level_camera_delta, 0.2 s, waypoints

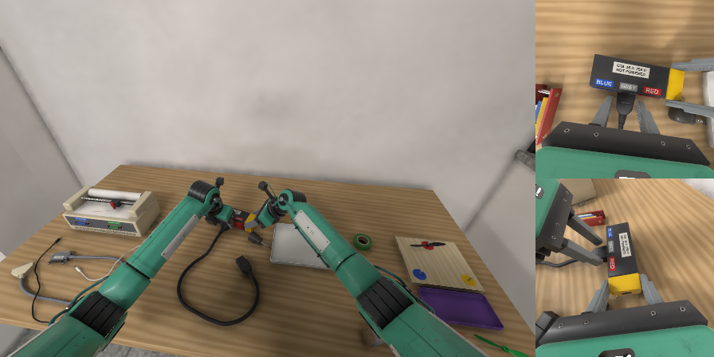R -60 634 619, -67 69 28, 39 0 92, 55. L -159 633 604, 14 93 34, 92 0 -39, 44. Camera 1477, 0 58 81, 100 0 0

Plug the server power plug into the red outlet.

R500503500499500500490 L500504501
